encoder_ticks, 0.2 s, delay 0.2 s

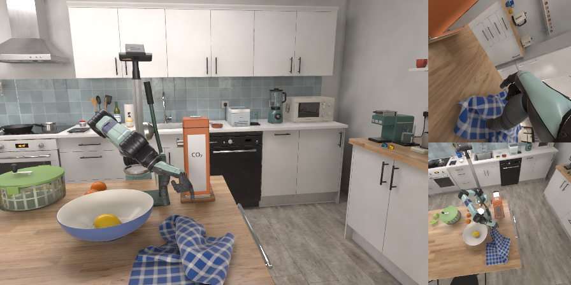R joints 18 52 56 59 -2 52 -88, 702 225 1005, 39 14 -91, -7 99 12, 51, tips 15 2 124, 15 92 125, 6 43 74, -10 40 66, -22 39 60. Camera 1600 231 1396, -97 12 -22, 13 99 -1
2250,2645,2684,2721,2027,2642,1045,51,15,2,124,15,92,125,6,43,74,-10,40,66,-22,39,60

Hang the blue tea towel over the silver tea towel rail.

2231,2645,2663,2747,1985,2620,1004,51,15,1,125,15,92,125,6,43,74,-10,40,66,-21,39,59
